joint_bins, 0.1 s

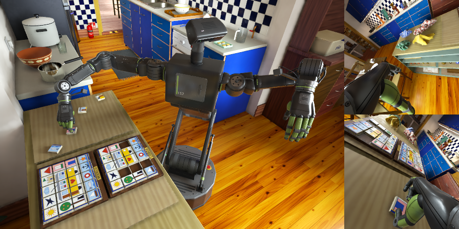R joints 87 93 -96 81 123 -57 -58, 396 -551 42, 0 0 -100, 83 55 0, 32, tips 16 14 109, 16 80 109, 7 43 74, -10 40 66, -22 39 60. L joints 51 109 -15 115 106 -83 19, 325 429 312, 0 0 -100, -100 0 0, 96, tips 15 12 123, 21 -106 124, 4 -106 125, -13 -107 122, -28 -104 102. Torso joints 329. Base. Camera 1016 185 813, -75 -23 -62, -32 95 4

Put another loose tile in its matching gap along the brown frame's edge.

127 128 126 125 132 130 123 86 128 128 128 128 128 128 128 128 128 128 128 128 128 128 128 128 128 128 128 128 128 128 255 128 128 128 128 128 128 128 128 128 128 128 128 128 128 128 128 128 128 128
